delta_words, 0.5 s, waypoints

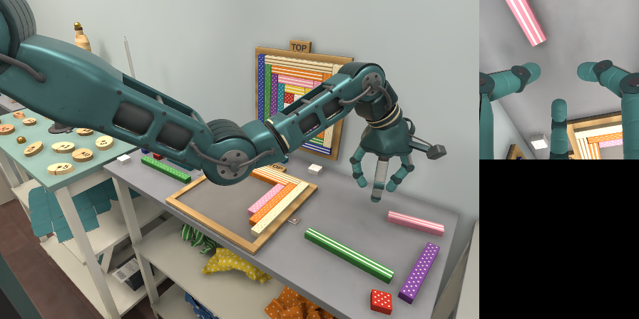R 279 388 512, 3 100 -4, -99 2 -11, 44, tips 0 -31 152, 26 15 153, -26 15 152. Base. Camera 472, -2 52 86, 100 3 0

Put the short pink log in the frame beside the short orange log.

R right 74 up 11 near 18 tipaway 2 cw 4 tipleft 1 open 1i500500500m500500500 B500500500
